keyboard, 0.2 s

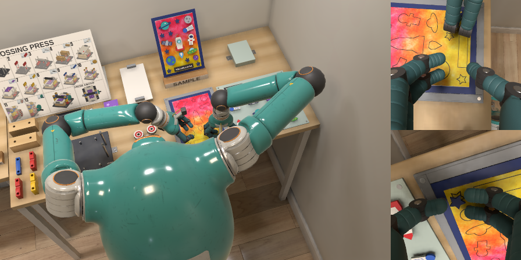R 37 1369 820, 0 100 1, -100 0 -3, 18, tips 0 -18 129, 12 17 130, -12 17 131. L -81 1306 801, 56 81 17, 28 1 -96, 26, tips 0 22 145, 12 -21 146, -12 -21 147. Base. Camera 1381, -4 85 53, 100 4 0

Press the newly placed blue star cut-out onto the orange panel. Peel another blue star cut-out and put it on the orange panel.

R> d2 r18 w6 x1
